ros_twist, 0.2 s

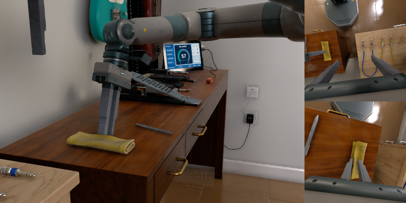R 604 -138 788, 2 34 -94, 6 94 34, 22. L 634 136 1014, 0 0 -100, 0 100 0, 128. Camera 229 593 1068, 31 -92 -24, -95 -32 0

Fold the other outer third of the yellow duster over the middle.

right_twist: {linear: {x: 0.000, y: -0.002, z: -0.001}, angular: {x: 0.00, y: 0.02, z: 0.02}}
right_gripper: {position: 0.022}
left_twist: {linear: {x: 0.000, y: 0.000, z: 0.000}, angular: {x: 0.00, y: 0.00, z: 0.00}}
left_gripper: {position: 0.128}
